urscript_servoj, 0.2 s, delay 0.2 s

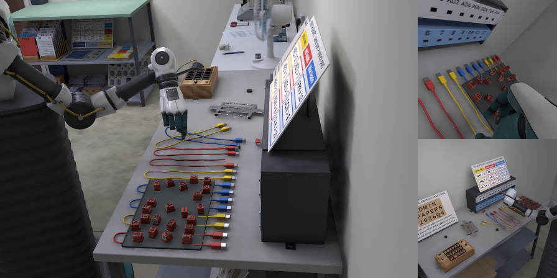R joints 33 -2 80 -42 -110 78, 504 -321 964, 0 0 -100, -5 -100 0, 13, tips 15 27 124, 15 67 126, 6 44 74, -10 40 66, -21 39 60. Torso joints 403. Base. Camera 260 -1465 1570, 24 84 -48, 95 -31 -7
servoj([0.5847, -0.0387, 1.3962, -0.7311, -1.9181, 1.3653])
rq_move(220)
set_thumb([0.015, 0.027, 0.124])
set_index([0.015, 0.067, 0.126])
set_middle([0.006, 0.044, 0.074])
set_ring([-0.010, 0.040, 0.066])
set_little([-0.021, 0.039, 0.060])
set_torso([0.403])
set_base([0.000, 0.000, 0.0000])

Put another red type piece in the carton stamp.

servoj([0.5851, -0.0382, 1.3941, -0.7316, -1.9171, 1.3659])
rq_move(221)
set_middle([0.006, 0.044, 0.075])
set_base([-0.028, -0.008, -0.1330])
